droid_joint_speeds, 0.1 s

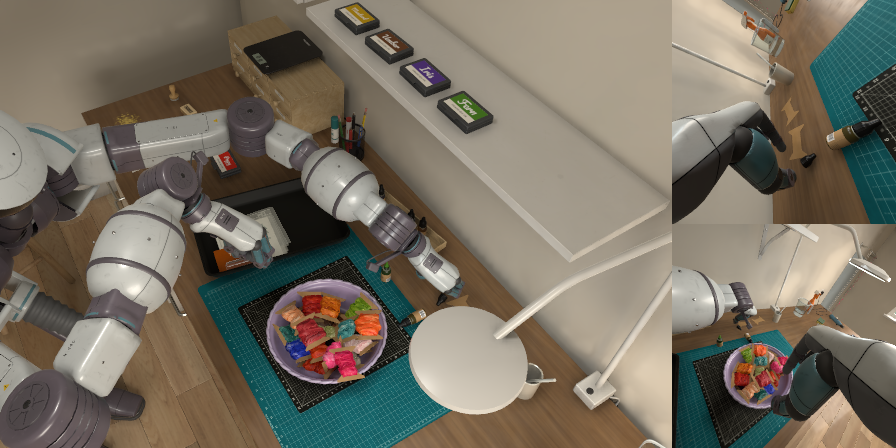R joints 145 26 -83 120 -106 97 -75, 633 82 321, 3 14 -99, 98 -19 1, 26, tips 21 26 153, 22 90 155, 9 54 93. L joints 126 35 -98 66 60 -49 9, 1046 290 73, 21 41 -89, -89 45 0, 20, tips 22 -30 153, 22 -86 155, 9 -54 92. Torso joints 281. Camera 1001 -659 1359, -16 64 -76, 97 24 0

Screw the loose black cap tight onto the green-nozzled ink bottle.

[0.00, 0.00, 0.00, 0.00, 0.00, 0.00, 0.00, 0.78, 0.000, 0.000, 0.000, 0.000, 0.000, 0.000, 0.000, 0.000, 0.000, -0.04, 0.00, 0.00, -0.01, -0.03, 0.03, 0.02, 0.84, 0.000, 0.000, 0.000, 0.000, 0.000, 0.000, 0.000, 0.000, 0.000, 0.000]
